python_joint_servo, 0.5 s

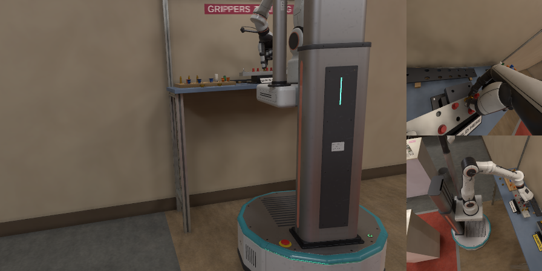R joints -12 1 121 -58 50 69, 579 19 954, 0 0 -100, 76 -65 0, 0, tips 29 53 178, 31 79 176, 8 57 91, -14 53 83, -30 53 78. Torso joints 456. Base. Camera -1203 552 934, 97 -7 -21, -9 -100 -5
arm.servo_j([-0.214, 0.014, 2.115, -1.004, 0.871, 1.204])
arm.gripper.move(0.000)
arm.move_thumb(0.029, 0.053, 0.178)
arm.move_index(0.031, 0.079, 0.176)
arm.move_middle(0.008, 0.057, 0.091)
arm.move_ring(-0.014, 0.053, 0.083)
arm.move_little(-0.030, 0.053, 0.078)
torso.move(0.456)
base.move(0.000, 0.000, 0.000)

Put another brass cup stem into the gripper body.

arm.servo_j([-0.214, 0.013, 2.115, -1.003, 0.870, 1.205])
arm.gripper.move(0.010)
arm.move_thumb(0.045, 0.039, 0.174)
arm.move_index(0.028, 0.087, 0.176)
arm.move_ring(-0.014, 0.053, 0.084)
arm.move_little(-0.029, 0.053, 0.078)
